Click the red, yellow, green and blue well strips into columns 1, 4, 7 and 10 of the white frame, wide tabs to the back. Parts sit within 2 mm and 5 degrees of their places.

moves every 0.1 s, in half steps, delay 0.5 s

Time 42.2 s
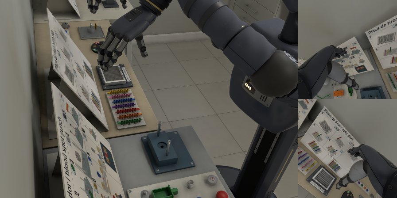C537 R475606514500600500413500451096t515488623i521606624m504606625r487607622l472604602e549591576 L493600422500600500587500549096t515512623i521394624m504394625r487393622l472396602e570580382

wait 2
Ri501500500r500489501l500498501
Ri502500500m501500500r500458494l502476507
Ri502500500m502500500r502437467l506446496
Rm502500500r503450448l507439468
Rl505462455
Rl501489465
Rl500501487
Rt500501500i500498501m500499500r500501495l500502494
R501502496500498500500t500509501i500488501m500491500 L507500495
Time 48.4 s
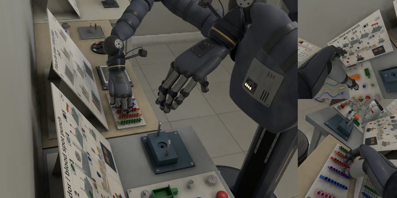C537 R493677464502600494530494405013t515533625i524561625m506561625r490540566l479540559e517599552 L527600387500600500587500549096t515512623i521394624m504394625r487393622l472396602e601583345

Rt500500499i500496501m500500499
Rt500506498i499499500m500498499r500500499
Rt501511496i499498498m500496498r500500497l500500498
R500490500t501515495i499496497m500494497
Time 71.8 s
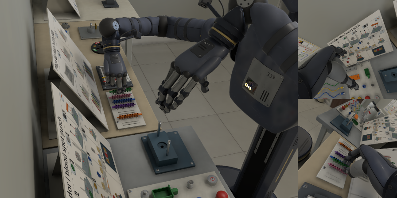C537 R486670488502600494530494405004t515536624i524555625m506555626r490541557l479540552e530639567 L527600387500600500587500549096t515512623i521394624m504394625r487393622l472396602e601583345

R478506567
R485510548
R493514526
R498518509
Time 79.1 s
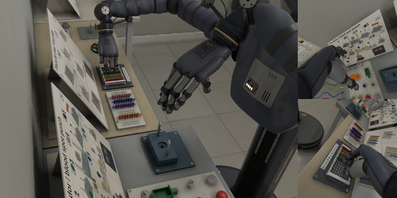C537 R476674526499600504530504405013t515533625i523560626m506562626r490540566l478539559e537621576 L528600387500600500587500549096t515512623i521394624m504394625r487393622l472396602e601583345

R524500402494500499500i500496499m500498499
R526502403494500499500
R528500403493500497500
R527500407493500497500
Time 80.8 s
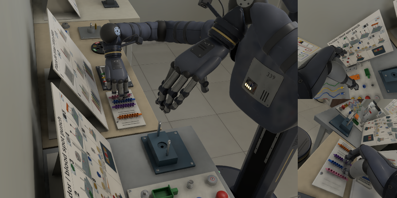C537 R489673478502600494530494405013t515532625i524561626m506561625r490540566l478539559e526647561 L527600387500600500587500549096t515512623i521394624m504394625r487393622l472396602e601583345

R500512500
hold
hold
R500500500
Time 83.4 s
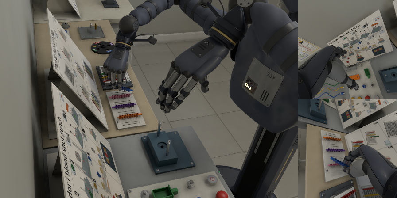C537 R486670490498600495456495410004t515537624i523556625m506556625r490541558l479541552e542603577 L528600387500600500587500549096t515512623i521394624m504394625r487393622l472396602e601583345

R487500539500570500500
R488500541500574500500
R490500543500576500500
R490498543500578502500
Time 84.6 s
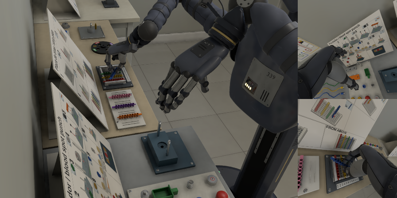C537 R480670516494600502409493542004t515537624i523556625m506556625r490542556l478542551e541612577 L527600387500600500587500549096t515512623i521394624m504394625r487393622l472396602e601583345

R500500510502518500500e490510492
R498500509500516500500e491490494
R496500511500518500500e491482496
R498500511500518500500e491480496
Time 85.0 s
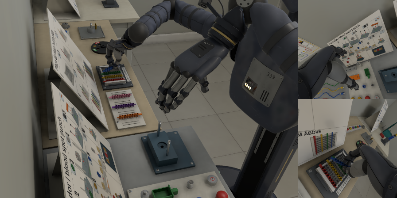C537 R478670524496600504437494577004t515537624i523556625m506556625r490542556l478542551e534629573 L527600387500600500587500549096t515512623i521394624m504394625r487393622l472396602e601583345

R498500509500516500500e491476498
R498502511500518498500e491476498
R498504513500520500500e491476496 Le500498500
R498506513500520500500e491476494 Le500500502
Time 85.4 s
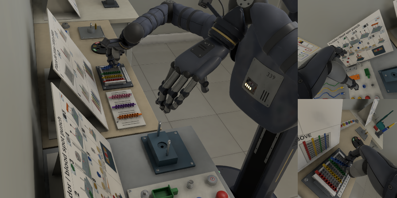C537 R478670526497600505448494585004t515537624i523556625m506556625r490542556l478542551e532628572 L528600387500600500587500549096t515512623i521394624m504394625r487393622l472396602e601583345

R498506511500520500500e491482496
R498510509500514500500e493490495
R501518504
R500514502500502500500
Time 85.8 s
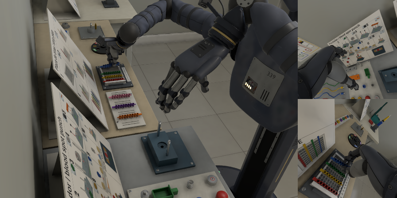C537 R477670528497600506460494592004t515537624i523556625m506556625r490542556l478542551e530623571 L528600387500600500587500549096t515512623i521394624m504394625r487393622l472396602e601582345

hold
hold
hold
R500502498498502500500
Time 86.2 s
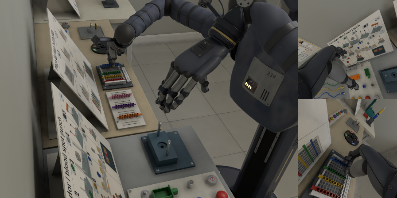C537 R477673530498600506470494595004t515537624i523556625m506556625r490542556l478542551e529621570 L527600387500600500587500549096t515512623i521394624m504394625r487393622l472396602e601582345

R500506498494504501500
R500508498494504499500
R500510500
R500512500
R502512500
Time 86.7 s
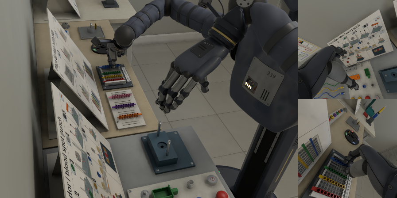C537 R477674530498600505471494595004t515537624i523556625m506556625r490542556l478542551e529621570 L528600387500600500587500549096t515512623i521394624m504394625r487393622l472396602e601582344

hold
hold
R500500498
hold
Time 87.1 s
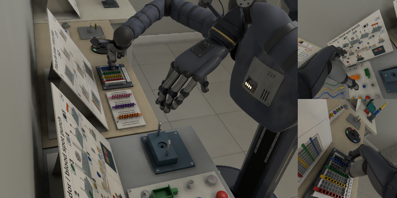C537 R477676530498600503472497596004t515537624i523556625m506556625r490542556l478542551e529621570 L527600387500600500587500549096t515512623i521394624m504394625r487393622l472396602e601582345

Rt502509497i499495498m499496498
Rt501503499i500498499m500499499
R500498500t500499500i500501500m500501500
Rt500497500i500502500m500502500
Rt500496500i500503500m500503500
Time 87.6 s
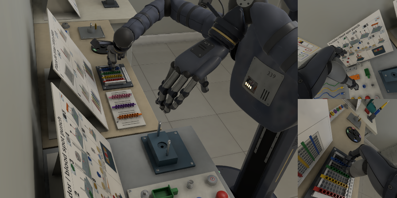C537 R477677530498600503472497596004t514538624i523556625m506557625r490542556l478542551e529621570 L528600388500600500587500549096t515512623i521394624m504394625r487393622l472396602e601582345

Rm500502500
R500498500
R500488500i500501500r500498503l500500502
R496480503r500498506l500499503
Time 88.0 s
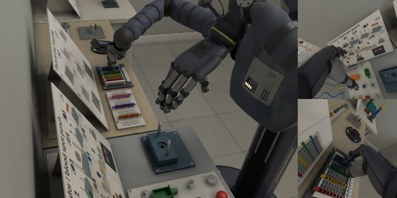C537 R477677530498600503472497596006t514537624i524557626m506558625r490542556l478542551e529621570 L527600388500600500587500549096t515512623i521394624m504394625r487393622l472396602e601582345

R486482513504498501500r500500505l501497504
R478492521506496501500r500500503l501498505
R483500516506496499500r500500502l500500503
R493506505r500500502l500500503
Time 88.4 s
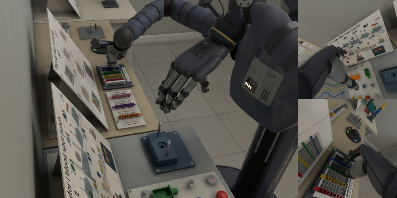C537 R477676530498600503472497596012t514533624i524560626m506560625r490542556l478542551e529621570 L527600387500600500587500549096t515512623i521394624m504394625r487393622l472396602e601582345

R500512498r500500502
R501518496r500500502
R501522496t501499501r500500502l500500501
R502528498t501497501
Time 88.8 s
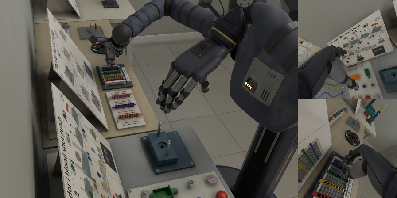C537 R474673532498600505470494595012t514533624i524560626m506560625r490541562l479539557e529621570 L528600387500600500587500549096t515512623i521394624m504394625r487393622l472396602e601582345

R500534500t501495502
R499540504t501492503
R497540507t501490504
Rt502488504
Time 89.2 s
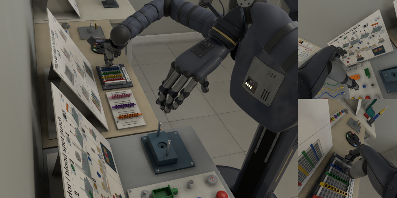C537 R473675532498600506470494595009t514536623i524560626m506560625r490541565l478539559e529621570 L528600387500600500587500549096t515512623i521394624m504394625r487393622l472396602e601582344

Rt502486504
Rt502484505
R498538509t503478504i500504500m500505500
R497526507t503468503i500511500m500511500
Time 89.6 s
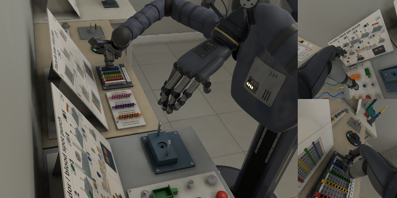C537 R474675531496600505470494595005t514541622i524560626m506560625r490541566l478539559e529621569 L529600387499600500587500549096t515512623i521394624m504394625r487393622l472396602e601582344

R497510505t503465502
R498480498501494496500t502465502i500507500
R502452489500488498500t502469501
R505434485498480500500t498502500
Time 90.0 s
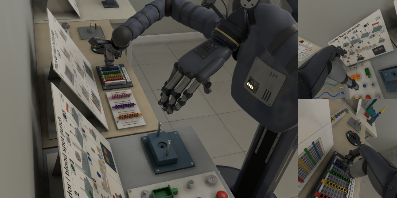C537 R474675531496600505470494595006t514540622i524561626m506561625r490541566l478539559e529621570 L529600387499600500587500549096t515512623i521394624m504394625r487393622l472396602e601582344

R509436484498472498500t498515500
R507444484498468498500t498517500
R503450485496468499500t499510500
R503454483495470497500t499505500
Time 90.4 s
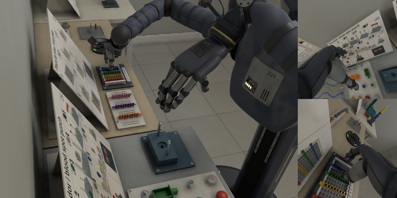C537 R473672532499600505467495594049t517507625i524571626m506571625r490541566l478539559e530621570 L527601388500600500587500549096t515512623i521394624m504394625r487393622l472396602e601582345

R505456483497472496500
R506466487498478498500
R503478493498486498500
R502490498
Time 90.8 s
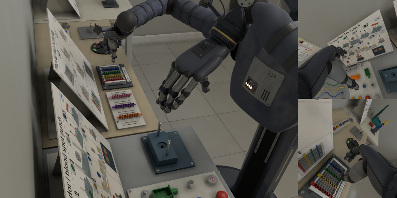C537 R475659528498600503449497586038t516518625i524572626m506571625r490541566l478539559e533619573 L528600388500600500587500549096t515512623i521394624m504394625r487393622l472396602e601582345

hold
hold
hold
hold
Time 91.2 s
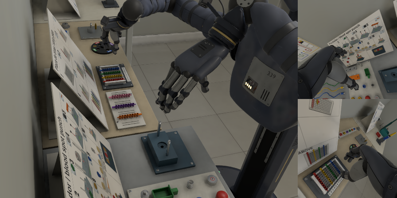C537 R476651525500600501434499575035t515521625i524572626m506571625r490541566l478539559e534618574 L528600387500600500587500549096t515512623i521394624m504394625r487393622l472396602e601582345

hold
hold
hold
hold
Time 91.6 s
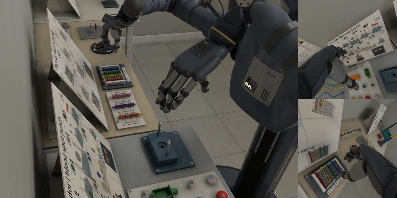C537 R476650525500600500433500574035t515522625i524572626m506571625r490541566l478539559e534618574 L527600387500600500587500549096t515512623i521394624m504394625r487393622l472396602e601582345

hold
hold
hold
hold
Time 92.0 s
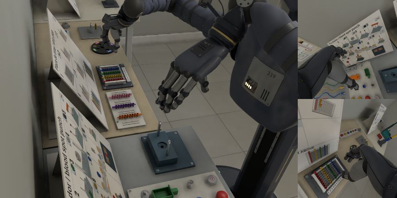C537 R476650525500600500433500574035t515522625i524572626m506571625r490541566l478539559e534618574 L527600387500600500587500549096t515512623i521394624m504394625r487393622l472396602e601582345

hold
hold
hold
hold
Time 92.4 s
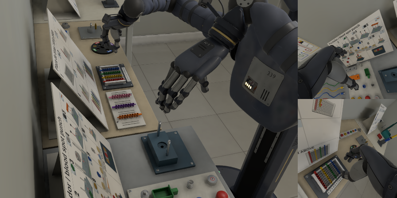C537 R476650525500600500433500574035t515522625i524572626m506571625r490541566l478539559e534618574 L527600387500600500587500549096t515512623i521394624m504394625r487393622l472396602e601582345

done
